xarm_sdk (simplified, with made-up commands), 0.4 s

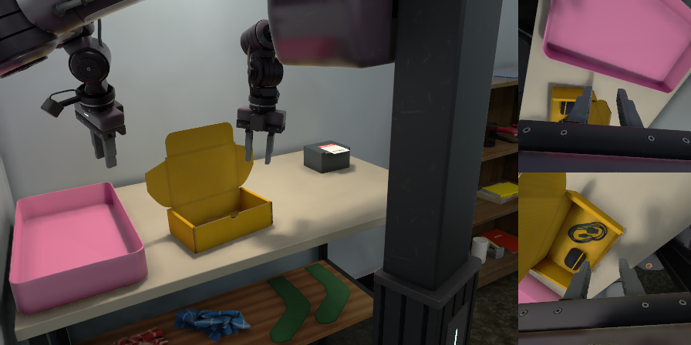R 354 -44 192, 9 9 -99, -84 -54 -12, 38. L 456 291 257, 30 -10 -95, 95 6 29, 33. Base. Camera -373 616 500, 70 -63 -33, -68 -73 -5
right.set_servo_cartesian([353.7, -44.1, 192.1, -172.9, 1.5, -57.1])
right.set_gripper_position(294)
left.set_servo_cartesian([455.6, 291.3, 256.5, 163.0, 6.4, 91.7])
left.set_gripper_position(254)
base.move(0.0, 0.0, 0.0)

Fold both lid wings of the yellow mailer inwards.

right.set_servo_cartesian([368.2, -69.4, 218.2, -170.8, -4.6, -6.2])
right.set_gripper_position(224)
left.set_servo_cartesian([471.9, 257.6, 257.8, 165.0, -3.7, 43.1])
left.set_gripper_position(232)
base.move(0.1, 0.1, 0.0)
